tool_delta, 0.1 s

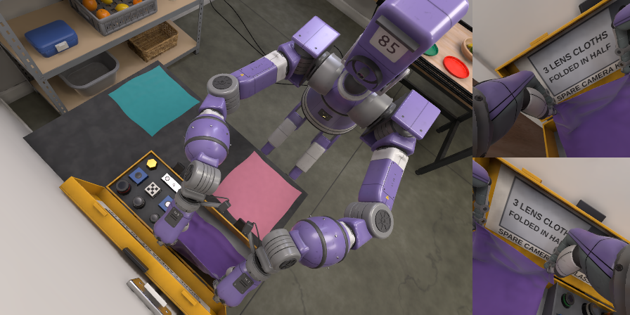R -19 730 75, -1 99 -17, -63 -14 -76, 0, tips 11 43 124, 21 46 124, 4 50 127, -12 47 122. L 111 730 -36, -17 98 -4, 64 14 75, 0, tips 13 -43 124, 22 -49 125, 5 -50 125, -13 -47 122. Base. Camera 1663, 19 89 41, 98 -21 0

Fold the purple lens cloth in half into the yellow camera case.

R500492503502500501501t507531484i498482491m501487493r500500500 L499508503497499500500t505468483i496520491m500509496r500499500 B500500500
